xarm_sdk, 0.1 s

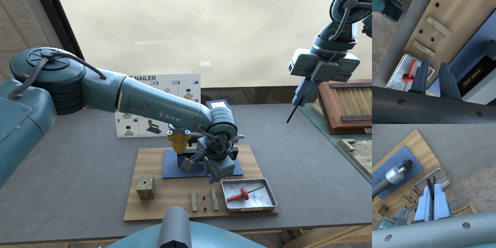R 451 -326 353, 0 1 -100, -39 -92 -1, 4. L 356 -90 156, 0 0 -100, 94 35 0, 19. Base. Head -3 42. Camera 113 -4 592, 74 -4 -67, -5 -100 0
right.set_servo_cartesian([451.4, -326.5, 353.4, -179.7, 0.3, -22.9])
right.set_gripper_position(33)
left.set_servo_cartesian([355.5, -90.4, 156.4, 179.9, 0.2, 110.6])
left.set_gripper_position(144)
base.move(0.0, 0.0, 0.0)
head.move(-3.0, 42.3)

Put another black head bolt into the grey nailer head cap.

right.set_gripper_position(3)
left.set_servo_cartesian([346.8, -84.9, 108.4, 179.9, 0.2, 97.1])
base.move(-0.2, 0.1, 0.0)
